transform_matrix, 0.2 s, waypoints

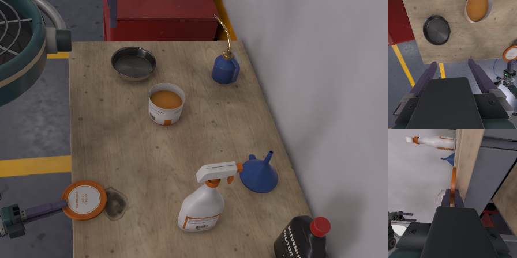R 224 -245 5, 98 21 1, 1 0 -100, 8. L 381 170 295, 0 0 -100, 0 -100 0, 80. Camera 307 -770 991, 24 59 -77, 97 -20 16
right matrix: 0.209 0.006 0.978 0.224 -0.978 0.002 0.209 -0.245 0.000 -1.000 0.006 0.005; gripper: 0.008
left matrix: 1.000 0.003 -0.001 0.381 0.003 -1.000 0.000 0.170 -0.001 0.000 -1.000 0.295; gripper: 0.080

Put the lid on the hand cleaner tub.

right matrix: 0.209 0.004 0.978 0.227 -0.978 0.001 0.209 -0.243 -0.001 -1.000 0.004 0.019; gripper: 0.000
